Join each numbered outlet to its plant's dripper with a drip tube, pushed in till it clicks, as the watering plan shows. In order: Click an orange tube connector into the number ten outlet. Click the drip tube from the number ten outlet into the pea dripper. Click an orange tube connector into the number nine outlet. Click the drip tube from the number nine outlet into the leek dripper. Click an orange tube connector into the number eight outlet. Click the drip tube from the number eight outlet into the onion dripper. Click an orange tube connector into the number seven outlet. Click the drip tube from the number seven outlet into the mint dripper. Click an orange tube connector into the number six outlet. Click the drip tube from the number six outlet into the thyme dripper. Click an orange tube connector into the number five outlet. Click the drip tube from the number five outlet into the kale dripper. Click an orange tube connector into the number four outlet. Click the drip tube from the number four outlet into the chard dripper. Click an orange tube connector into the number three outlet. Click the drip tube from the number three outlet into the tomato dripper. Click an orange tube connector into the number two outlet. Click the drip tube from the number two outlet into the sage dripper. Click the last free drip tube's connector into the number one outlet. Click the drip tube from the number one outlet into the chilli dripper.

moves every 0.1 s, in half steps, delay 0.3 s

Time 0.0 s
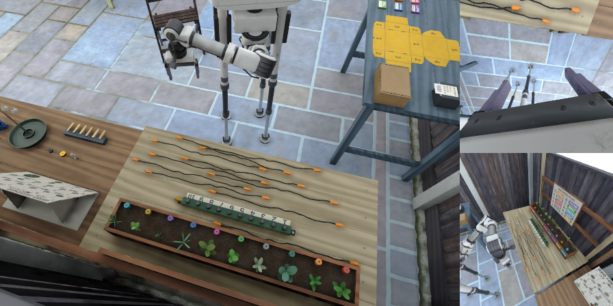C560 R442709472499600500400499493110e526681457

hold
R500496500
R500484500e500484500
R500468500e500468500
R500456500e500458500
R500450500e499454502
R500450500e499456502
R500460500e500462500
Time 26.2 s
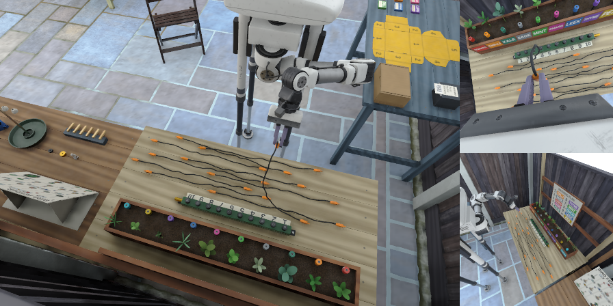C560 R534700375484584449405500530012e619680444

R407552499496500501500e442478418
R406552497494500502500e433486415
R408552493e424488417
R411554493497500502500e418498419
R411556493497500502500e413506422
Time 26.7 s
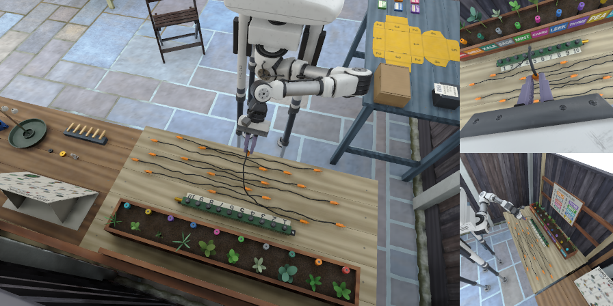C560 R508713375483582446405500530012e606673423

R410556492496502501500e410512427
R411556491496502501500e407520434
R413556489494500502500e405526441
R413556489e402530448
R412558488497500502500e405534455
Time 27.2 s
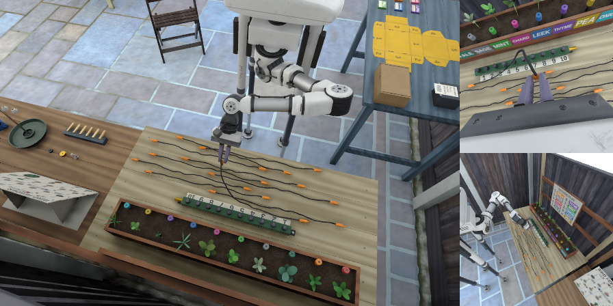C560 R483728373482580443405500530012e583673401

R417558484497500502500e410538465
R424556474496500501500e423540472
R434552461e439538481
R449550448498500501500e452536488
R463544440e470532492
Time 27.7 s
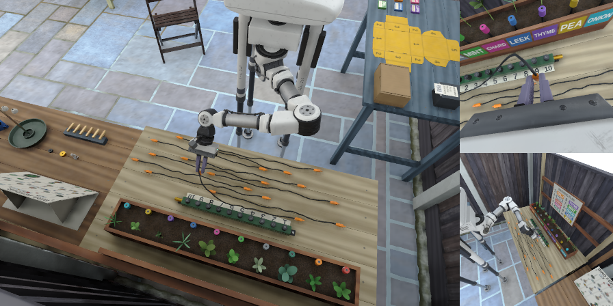C560 R459744369481577439405500530012e557681387

R477532445e482524496
R488522459e493516498
R496510478
hold
R502500499
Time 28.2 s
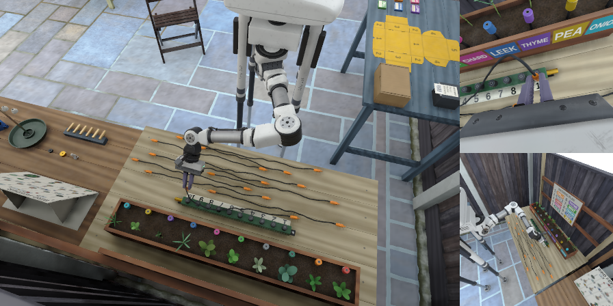C560 R446757356480576438405500530012e544690384

hold
R500502497
R498510494499500498500
R499520488498500497500
R498522487496500495500
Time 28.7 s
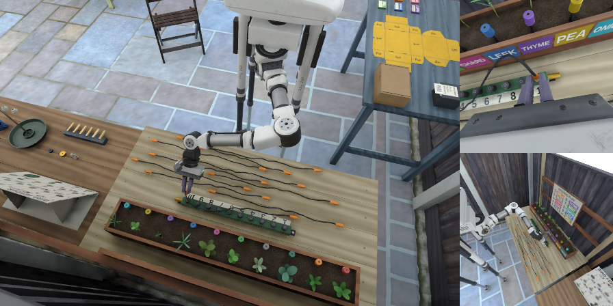C560 R446758353480576438405500530012e544691384

R499518488
R500510493
R500504497
hold
hold
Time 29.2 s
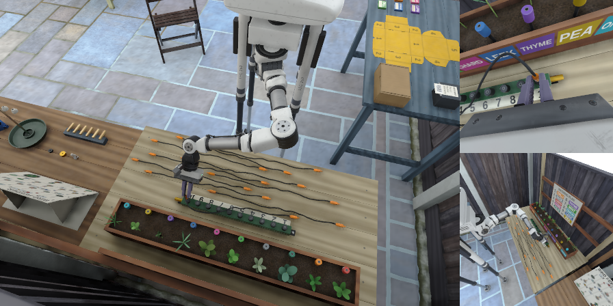C560 R445763350482575437405503530012e542694383

hold
R500502500499500498500
R501506502
R500508503
R498508501
R500508500
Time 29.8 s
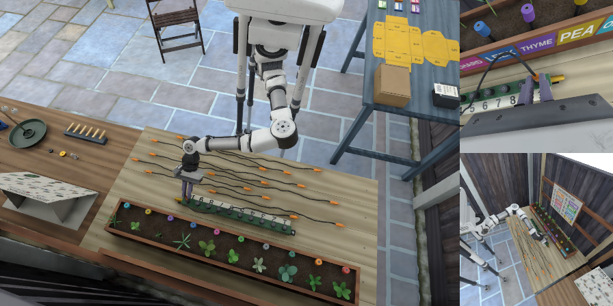C560 R445763350483575436405503530012e542694383

R500510500
R500510500502502499500
R500510500e493498500
R500512500502500499500
R501514502
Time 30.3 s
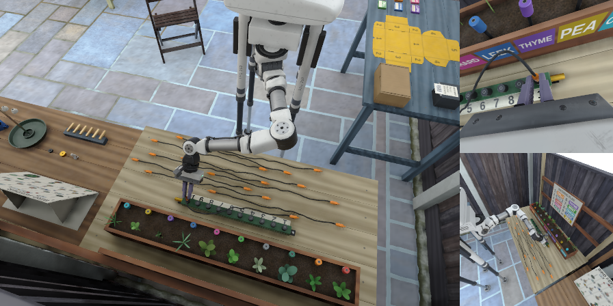C560 R445766350483575436405503530012e542696383

R501518502504500499500
R501520502
R501524502
R501528502
R501530502508500497500
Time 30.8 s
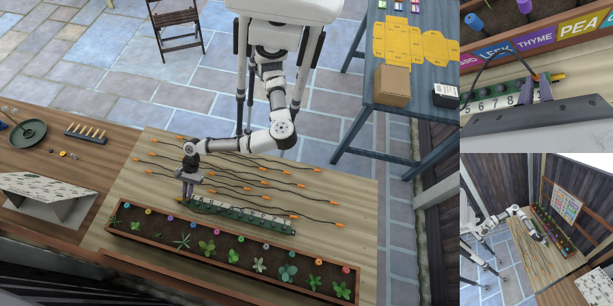C560 R445767350483576437405503530012e541696383

R502530503
R502532503
R504536502508500497500
R504542502509500496500
R498506497500500500500
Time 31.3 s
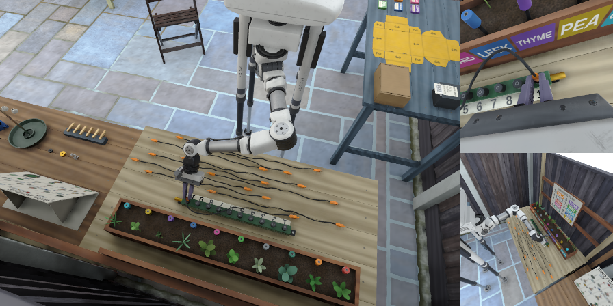C560 R445768351482575437405503530012e541697383

hold
hold
hold
hold
hold
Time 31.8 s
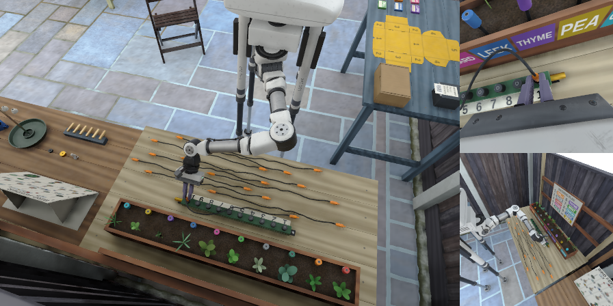C560 R445768350482575436405503530012e542698383

R499500498
R499498498
hold
hold
R499496498500500500513
hold
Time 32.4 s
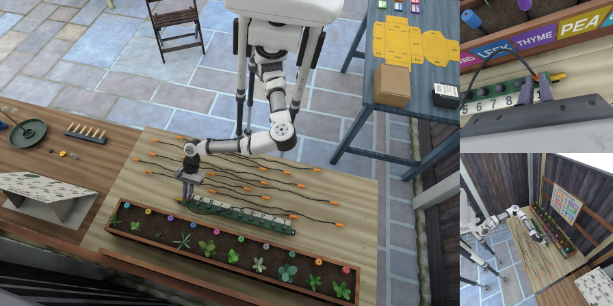C560 R445768350482575437405503530012e542698383

hold
R499498498
hold
hold
R504498512
R510494535e506488501
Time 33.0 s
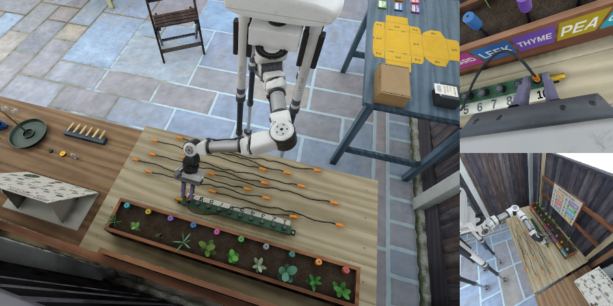C560 R445768350482575437405503530025e541698383

R518488561502504496500e508482501
R525480581506508491500e511472502
R536476573510514483503
R552478547513518478500
R565484517515522474505
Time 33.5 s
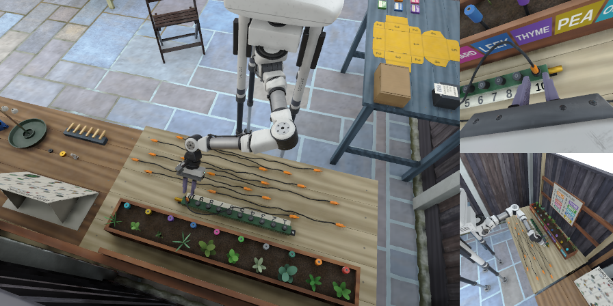C560 R447766357482576437405504531025e543696384

R573488491517522473500e561458515
R578490478517522473500e559458519
R582490472515524474500e561460522
R582492472515524474505e554464523
R582492472517522473500e545468521
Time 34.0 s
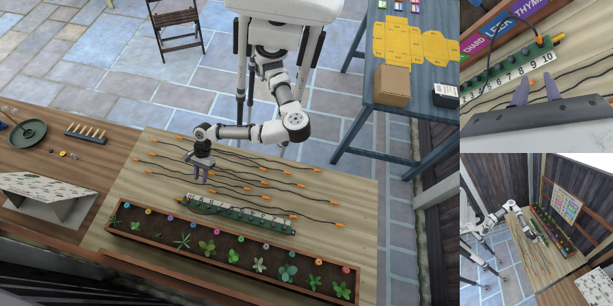C560 R462761367489586450414518548030e553685386

R582492472517522473500e538470522
R582492470515522474500
R583494471514522472504
R583494471516522471500
R583496471517524473500e521482515
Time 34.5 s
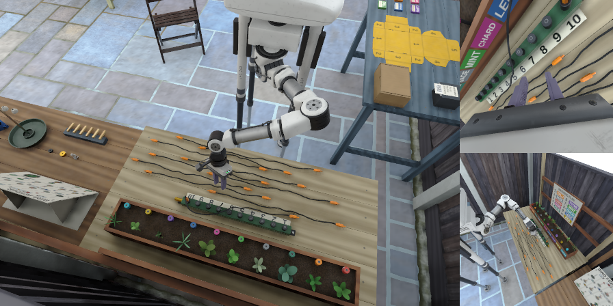C560 R484759360502594465433527569035e567676392

R583496471515524474500e518482514
R583496471514524472500e513488511
R582498470514522472500e516510505
R582498470515522474503e521520505
R585500470515522474500
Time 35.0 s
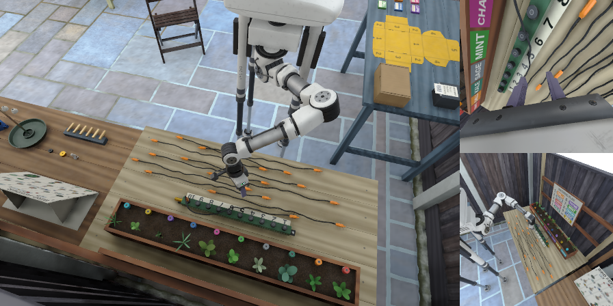C560 R506757353519595477457530585039e574671396

R585500470514524472500
R584502468516524471500
R582502470517522473500e498492501
R582502470515522474500e500490503
R584500468514524472500e498494501
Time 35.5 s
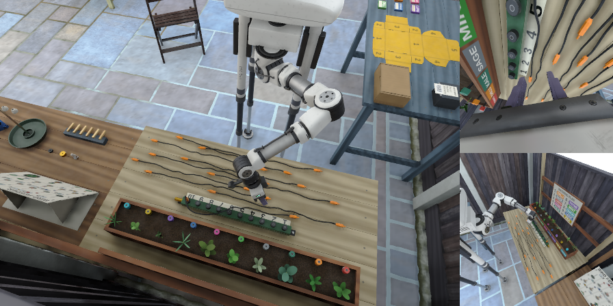C560 R529757345539591484483524596042e579673398

R584502468514524472500e501498502
R575516470514522475500e496508495
R564538475513520478500e498524491
R543550484510516483500e503546488
R520548493505508489500e503552488
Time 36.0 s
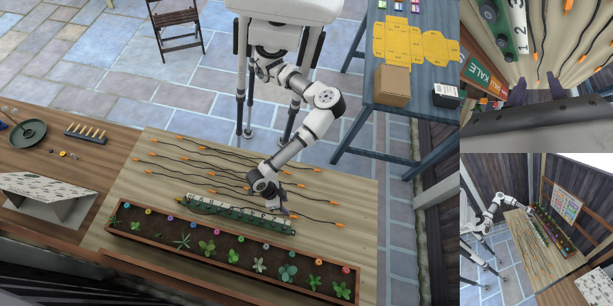C560 R552757336558580487509510599042e579672398

R504534499501504494500
R500516500
R497504500500500500500
hold
hold
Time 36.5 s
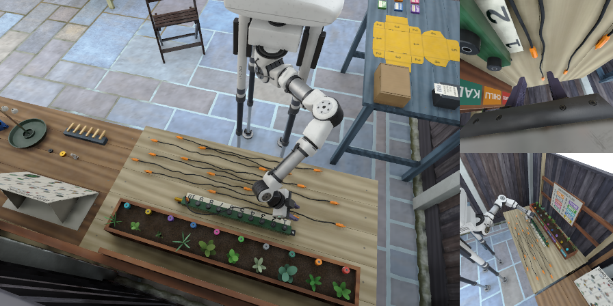C560 R562768333567573486521500598042e579681396

R500520503500500500488
R498540507500498500480
R498550507
R499550506498498501500
R498542504498498501500
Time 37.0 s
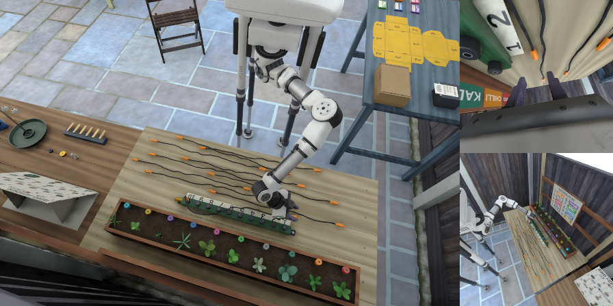C560 R562770333567573486521500598042e579683395

R500530503
R500518500
hold
R500508500501500502477
hold
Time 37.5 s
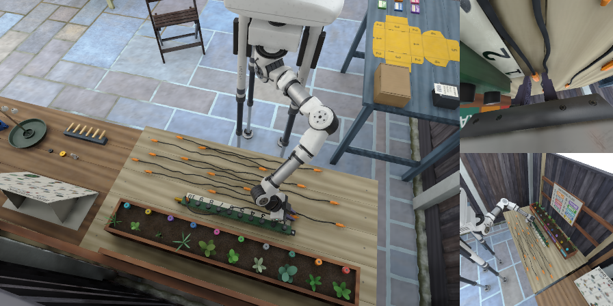C560 R561781334567573487519500598022e578691394

hold
hold
R502504499
hold
hold
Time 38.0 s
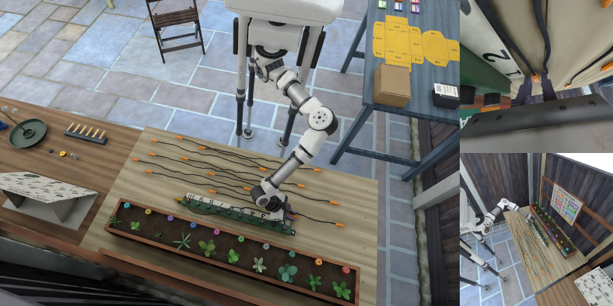C560 R561782334567573487519500598013e577691394

hold
R504482509498500501500e512478509
R506460518496498505500e522462516
R498434528494492509500e532446526
R484422536494488512500e531444529
R456428538490486517500e519452523
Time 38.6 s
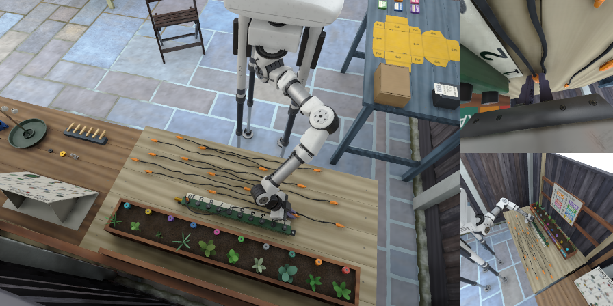C560 R561780335566574486519501598012e578690394

R428442533488482524500
R411454528487480527500
R403462524485478526500
R401466523485478526500e484494492
R399464522486478528500e481490491
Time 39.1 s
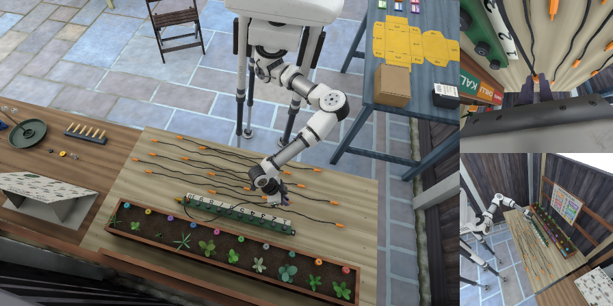C560 R550762344555583486506513599012e585678400

R399464522486480528500e483496490
R399466525486480528500e482500489
R401468523485478526500e478500487
R399470522485478526500e475498486
R399472522486480528500e471502484
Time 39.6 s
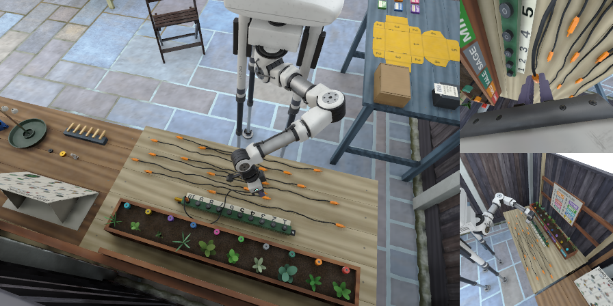C560 R523752351536592483481525595012e581676399

R399474522486480528500e468502484
R398476520483480527500e461504481
R397478521483480527500e456504480
R398480523486480528500e451502481
R397482521486480528500
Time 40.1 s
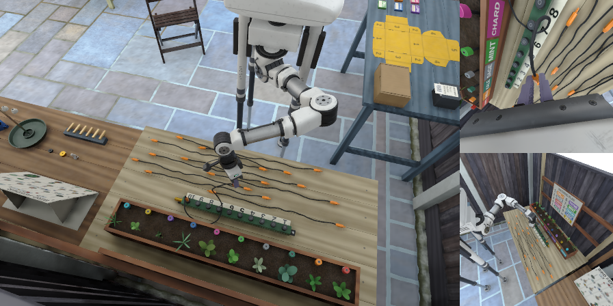C560 R495744357516595474456531584012e573676394

R397486521485478526500
R395488522483478527500e436508480
R395490522483480527500e431504484
R395490522486480528500e428504486
R397492521486480528500e425508488
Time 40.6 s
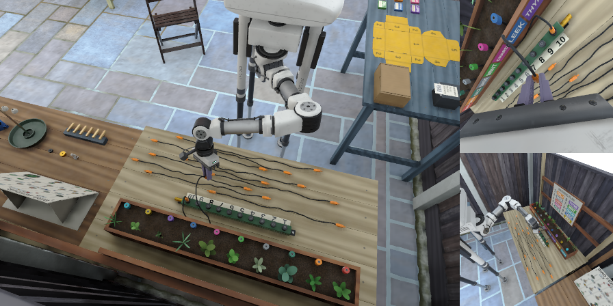C560 R467739362499592461433528569012e559677389

R397492521483480527500e417510492
R399492515483480527500e413512497
R402494502485480526500e414512501
R413500477487482522500
R426504453488486521500
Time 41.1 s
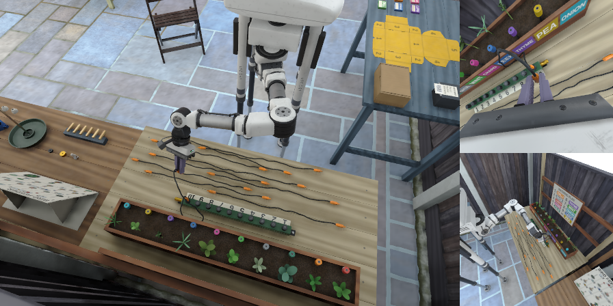C560 R438737368485583446416518551012e538679385

R446508433490490517500
R463510423493492510500e474518502
R472510419494494509500e481514501
R475510419496496508500e486518501
R477512418495496506500e481522501
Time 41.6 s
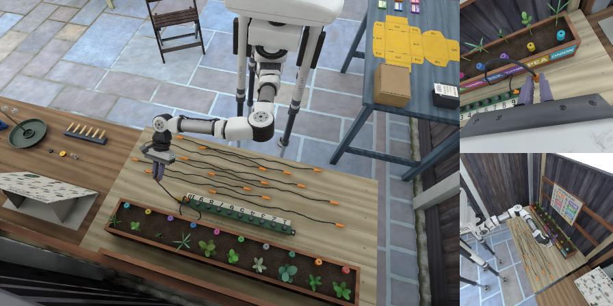C560 R419738357480573435407506536012e520685386

R478512419495494506500e475522503
R481510434496496505500e478518504
R489506451498498504500e487514502
R495502474e496508501
R500500490498500501500
